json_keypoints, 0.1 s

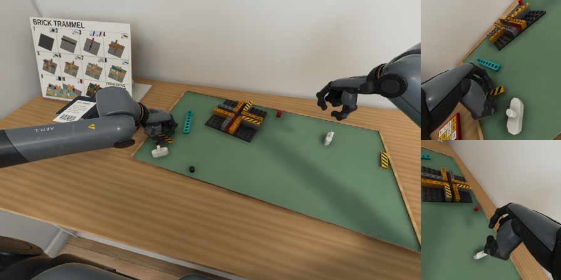R 619 -213 122, 1 1 -100, 90 44 1, 7, tips 17 30 107, 25 63 109, 6 43 75, -13 40 67. L 505 271 9, 0 1 -100, -96 27 0, 3, tips 17 -31 107, 25 -58 108, 6 -44 72, -13 -41 65. Base. Camera 127 19 458, 66 16 -73, 24 -97 0
{"right": {"points": [618.6, -213.9, 242.0, 607.0, -219.2, 121.9, 631.4, -207.3, 122.1], "thumb": [17.4, 29.7, 107.4], "index": [25.4, 63.2, 109.1], "middle": [5.6, 43.4, 75.0], "ring": [-13.1, 40.2, 67.0]}, "left": {"points": [505.0, 269.9, 129.5, 494.2, 273.7, 9.5, 516.7, 267.5, 9.5], "thumb": [17.1, -31.2, 107.2], "index": [25.0, -58.0, 108.4], "middle": [5.6, -44.1, 72.0], "ring": [-13.2, -40.8, 64.6]}, "base": [0.0, 0.0, 0.000]}

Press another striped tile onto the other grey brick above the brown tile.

{"right": {"points": [618.6, -213.9, 242.0, 607.0, -219.2, 121.9, 631.5, -207.2, 122.1], "thumb": [17.4, 29.9, 107.7], "index": [25.2, 63.4, 109.1], "middle": [5.6, 43.5, 74.4], "ring": [-13.3, 40.2, 66.2]}, "left": {"points": [505.1, 269.8, 133.3, 495.2, 273.5, 13.3, 515.9, 267.8, 13.4], "thumb": [17.2, -32.5, 106.5], "index": [25.0, -56.6, 107.9], "middle": [5.6, -44.1, 71.5], "ring": [-13.2, -40.6, 63.7]}, "base": [0.1, 0.0, 0.000]}
